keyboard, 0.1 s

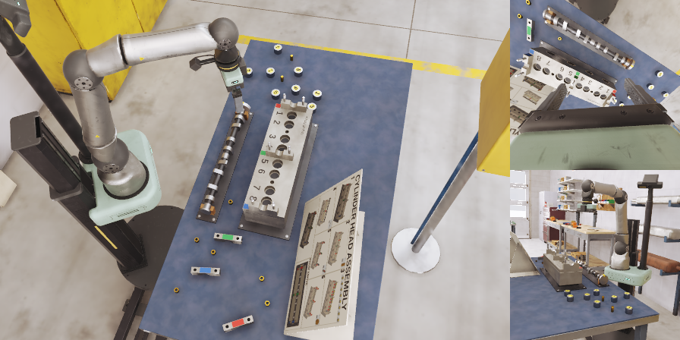R -136 1011 854, 0 100 0, -30 0 95, 110. Base. Camera 1347, -6 86 51, 100 7 0

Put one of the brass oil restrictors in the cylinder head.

B 0 0 2.9
